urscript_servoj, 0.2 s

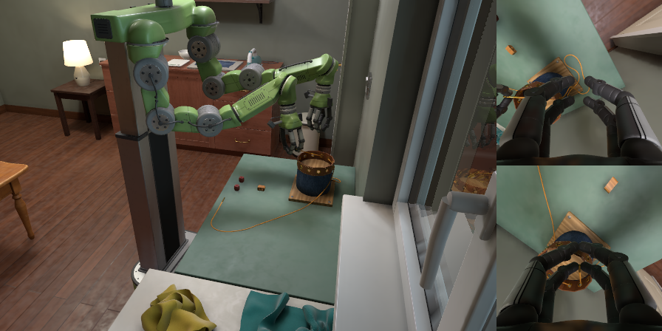R joints -31 4 65 50 47 -145 -52, 533 21 982, 20 -8 -98, -70 69 -20, 0, tips 18 -7 146, 18 6 145, -18 9 146, -18 -8 146. L joints 3 17 78 14 62 -143 -66, 592 202 1010, -1 -11 -99, 50 86 -10, 14, tips 19 15 147, 18 -15 147, -18 -15 147, -18 15 147. Torso joints 718. Base. Camera 818 -1249 1638, -30 82 -49, 94 35 0
servoj([-0.5392, 0.0702, 1.1361, 0.8797, 0.8155, -2.5281, -0.9089]) # right
rq_move(255) # right
set_thumb([0.018, -0.007, 0.146]) # right
set_index([0.018, 0.006, 0.145]) # right
set_middle([-0.018, 0.009, 0.146]) # right
set_ring([-0.018, -0.008, 0.146]) # right
servoj([0.0588, 0.2985, 1.3675, 0.2426, 1.0902, -2.4908, -1.1440]) # left
rq_move(228) # left
set_thumb([0.019, 0.015, 0.147]) # left
set_index([0.018, -0.015, 0.147]) # left
set_middle([-0.018, -0.015, 0.147]) # left
set_ring([-0.018, 0.015, 0.147]) # left
set_torso([0.718])
set_base([0.000, 0.000, 0.0000])

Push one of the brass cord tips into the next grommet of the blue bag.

servoj([-0.5347, -0.0252, 1.1966, 0.9533, 0.8197, -2.5278, -0.8755]) # right
set_thumb([0.018, -0.005, 0.145]) # right
set_index([0.018, 0.003, 0.144]) # right
set_middle([-0.018, 0.004, 0.145]) # right
set_ring([-0.018, -0.004, 0.144]) # right
servoj([0.0383, 0.3038, 1.3985, 0.2229, 1.0896, -2.5187, -0.7926]) # left
rq_move(227) # left
set_torso([0.714])
set_base([0.000, 0.000, 0.0002])
